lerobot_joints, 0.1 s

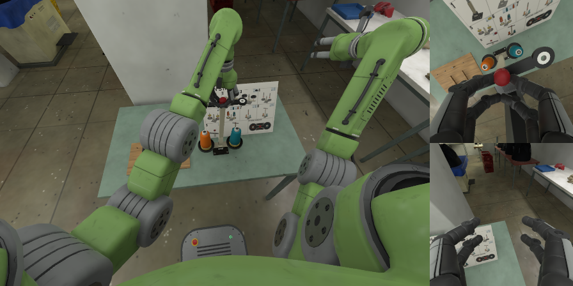R joints 34 0 90 48 49 -98 105, 623 -470 530, 83 -18 -53, -21 -98 0, 71, tips 19 -43 146, 18 44 146, -18 44 147, -18 -44 147. L joints -31 43 62 8 61 -150 158, 565 -93 385, 0 0 -100, -42 -91 0, 23, tips 18 20 145, 18 -19 145, -18 -6 141, -18 5 140. Torso joints 768. Base. Camera 103 -11 840, 53 -6 -85, -12 -99 0
{"right_j1.pos": 34.3, "right_j2.pos": -0.1, "right_j3.pos": 90.0, "right_j4.pos": 47.9, "right_j5.pos": 48.7, "right_j6.pos": -98.3, "right_j7.pos": 105.0, "right_grip.pos": 56, "right_thumb_x.pos": 18.6, "right_thumb_y.pos": -43.4, "right_thumb_z.pos": 146.4, "right_index_x.pos": 18.4, "right_index_y.pos": 43.6, "right_index_z.pos": 146.3, "right_middle_x.pos": -18.4, "right_middle_y.pos": 43.7, "right_middle_z.pos": 146.5, "right_ring_x.pos": -18.4, "right_ring_y.pos": -43.6, "right_ring_z.pos": 146.7, "left_j1.pos": -31.0, "left_j2.pos": 43.5, "left_j3.pos": 61.9, "left_j4.pos": 7.9, "left_j5.pos": 61.4, "left_j6.pos": -149.6, "left_j7.pos": 157.6, "left_grip.pos": 18, "left_thumb_x.pos": 18.4, "left_thumb_y.pos": 19.9, "left_thumb_z.pos": 145.4, "left_index_x.pos": 18.4, "left_index_y.pos": -19.0, "left_index_z.pos": 145.4, "left_middle_x.pos": -18.4, "left_middle_y.pos": -6.0, "left_middle_z.pos": 140.6, "left_ring_x.pos": -18.4, "left_ring_y.pos": 4.6, "left_ring_z.pos": 140.1, "t1.pos": 768.1, "forward.pos": 0.0, "left.pos": 0.0, "turn_left.pos": 0.0}

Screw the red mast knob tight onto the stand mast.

{"right_j1.pos": 34.3, "right_j2.pos": -0.1, "right_j3.pos": 90.1, "right_j4.pos": 47.9, "right_j5.pos": 48.7, "right_j6.pos": -98.3, "right_j7.pos": 105.0, "right_grip.pos": 56, "right_thumb_x.pos": 18.6, "right_thumb_y.pos": -43.3, "right_thumb_z.pos": 146.3, "right_index_x.pos": 18.4, "right_index_y.pos": 43.9, "right_index_z.pos": 146.3, "right_middle_x.pos": -18.4, "right_middle_y.pos": 44.0, "right_middle_z.pos": 146.6, "right_ring_x.pos": -18.4, "right_ring_y.pos": -43.9, "right_ring_z.pos": 146.7, "left_j1.pos": -31.0, "left_j2.pos": 43.4, "left_j3.pos": 62.1, "left_j4.pos": 7.8, "left_j5.pos": 61.5, "left_j6.pos": -149.7, "left_j7.pos": 157.6, "left_grip.pos": 6, "left_thumb_x.pos": 18.5, "left_thumb_y.pos": -2.1, "left_thumb_z.pos": 136.4, "left_index_x.pos": 18.4, "left_index_y.pos": 12.9, "left_index_z.pos": 130.4, "left_middle_x.pos": -18.4, "left_middle_y.pos": 10.2, "left_middle_z.pos": 133.3, "left_ring_x.pos": -18.4, "left_ring_y.pos": -11.3, "left_ring_z.pos": 131.6, "t1.pos": 768.2, "forward.pos": 0.1, "left.pos": 0.1, "turn_left.pos": 0.0}
